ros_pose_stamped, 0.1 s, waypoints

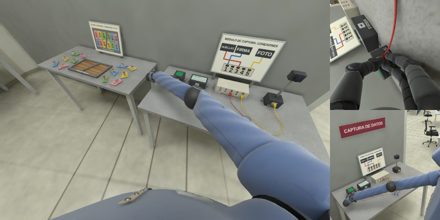R 1087 -43 49, 44 -80 -40, 19 52 -83, 0, tips 0 -14 176, 15 9 178, -15 2 177. Base. Camera 134 4 740, 64 3 -77, 5 -100 0
pose: {position: {x: 1.0867, y: -0.0429, z: 0.0487}, orientation: {x: -0.028, y: 0.837, z: -0.487, w: 0.246}}
gripper: {position: 0.0000}
thumb: {thumb_x: 0.0000, thumb_y: -0.0141, thumb_z: 0.1763}
index: {index_x: 0.0152, index_y: 0.0086, index_z: 0.1785}
middle: {middle_x: -0.0152, middle_y: 0.0018, middle_z: 0.1768}
base: {forward: 0.0000, left: 0.0000, turn_left: 0.000}

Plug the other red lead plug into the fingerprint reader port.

pose: {position: {x: 1.0860, y: -0.0459, z: 0.0483}, orientation: {x: -0.026, y: 0.837, z: -0.488, w: 0.247}}
gripper: {position: 0.0007}
thumb: {thumb_x: 0.0000, thumb_y: -0.0060, thumb_z: 0.1732}
index: {index_x: 0.0152, index_y: 0.0006, index_z: 0.1755}
middle: {middle_x: -0.0152, middle_y: -0.0022, middle_z: 0.1758}
